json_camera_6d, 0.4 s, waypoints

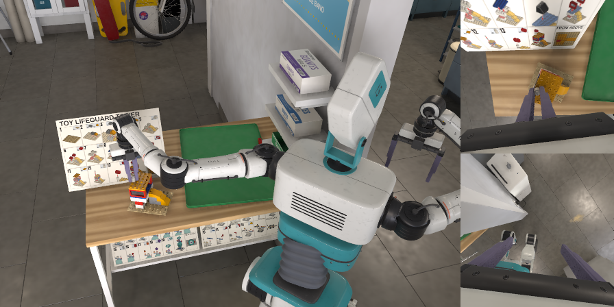R 617 58 1432, -2 77 64, 84 36 -41, 128. L -381 93 1619, -2 77 64, 93 -22 30, 14. Base. Camera 1246, 2 -77 -64
{"right": {"position": [0.617, 0.058, 1.432], "rotation": [0.543, -0.526, 0.655, 0.840, 0.359, -0.408], "gripper": 0.128}, "left": {"position": [-0.381, 0.093, 1.619], "rotation": [-0.370, -0.598, 0.711, 0.929, -0.219, 0.299], "gripper": 0.014}, "base": [0.000, 0.000, 0.000]}

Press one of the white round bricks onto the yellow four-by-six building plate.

{"right": {"position": [0.617, 0.058, 1.431], "rotation": [0.543, -0.526, 0.655, 0.840, 0.359, -0.408], "gripper": 0.128}, "left": {"position": [-0.382, 0.098, 1.622], "rotation": [-0.370, -0.597, 0.712, 0.929, -0.220, 0.298], "gripper": 0.000}, "base": [0.000, 0.000, 0.000]}
